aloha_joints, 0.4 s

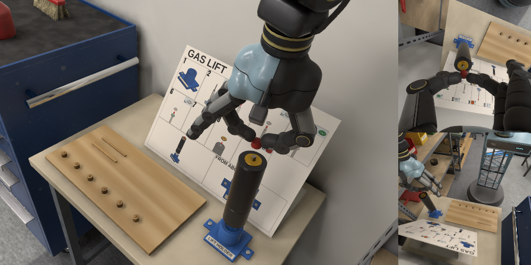R joints 51 47 39 82 -27 55 -119, 777 -338 1057, 12 5 -99, -35 94 1, 9, tips 0 -19 158, 30 99 175, 0 13 160, -30 99 175. Torso joints 562. Camera 414 -522 1393, 58 49 -65, 71 -69 11
[0.892, 0.821, 0.681, 1.437, -0.473, 0.966, -2.075, 0.06, 0.000, -0.019, 0.158, 0.030, 0.099, 0.175, 0.000, 0.013, 0.160, -0.030, 0.099, 0.175, 0.562]

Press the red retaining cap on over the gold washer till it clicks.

[0.896, 0.829, 0.676, 1.446, -0.477, 0.950, -2.077, 0.00, 0.000, -0.011, 0.154, 0.030, 0.099, 0.175, 0.000, 0.001, 0.154, -0.030, 0.099, 0.175, 0.562]
